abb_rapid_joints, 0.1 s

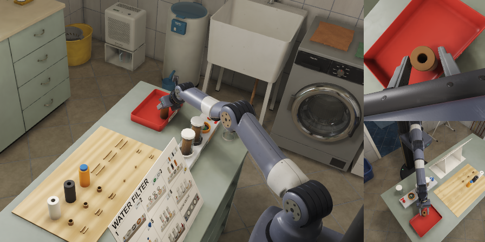R joints 34 85 19 1 37 0, 743 -454 72, 53 -34 -78, -55 -83 -1, 50. Torso joints 592. Base. Camera 155 884 1198, 27 -72 -64, -90 -43 10
MoveAbsJ [33.7,85.3,18.6,0.6,37.2,-0.3], vmax, fine, tool0;
g_MoveTo 50.5;
Set_torso [591.7];
Set_base [0.0,0.0,0.0];

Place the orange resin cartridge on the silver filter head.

g_MoveTo 56.3;
